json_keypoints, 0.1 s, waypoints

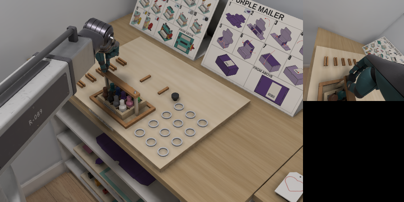R 483 526 147, 0 1 -100, 41 91 1, 19, tips 15 31 121, 24 65 123, 5 65 123, -8 28 64, -17 31 57. Base. Camera 232 -449 868, 30 68 -67, 91 -42 -3
{"arm": {"points": [482.9, 524.8, 267.2, 475.0, 508.3, 147.0, 491.2, 543.9, 147.4], "thumb": [15.5, 31.0, 121.3], "index": [23.6, 65.4, 122.8], "middle": [5.4, 64.7, 122.8], "ring": [-8.2, 28.4, 64.3], "little": [-17.2, 30.8, 56.6]}, "base": [0.0, 0.0, 0.000]}

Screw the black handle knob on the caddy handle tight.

{"arm": {"points": [480.8, 525.0, 266.9, 473.1, 519.1, 146.7, 492.1, 534.1, 147.1], "thumb": [18.3, 56.5, 110.4], "index": [21.7, 51.1, 118.6], "middle": [5.5, 49.5, 115.9], "ring": [-8.6, 28.5, 62.8], "little": [-16.4, 30.8, 57.8]}, "base": [-0.1, -0.3, 0.000]}
